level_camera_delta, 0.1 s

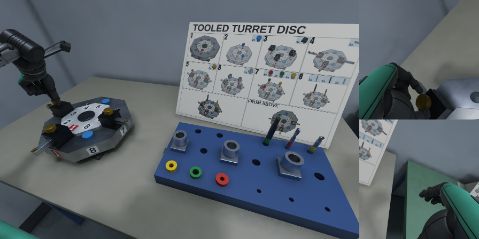R 473 79 85, -1 100 0, 67 0 74, 96, tips 15 -12 123, 21 106 124, 4 106 125, -13 107 122, -28 104 102. L -479 283 480, 0 100 0, 84 0 -54, 18, tips 14 -23 124, 17 -68 125, 7 -44 68, -10 -42 61, -22 -41 56. Base. Head 17 32. Camera 385, -3 64 76, 100 5 0

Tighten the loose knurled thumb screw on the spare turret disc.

R500500500 L500500500500500500482t502487498i500514498m500500499l500500500 B500500500
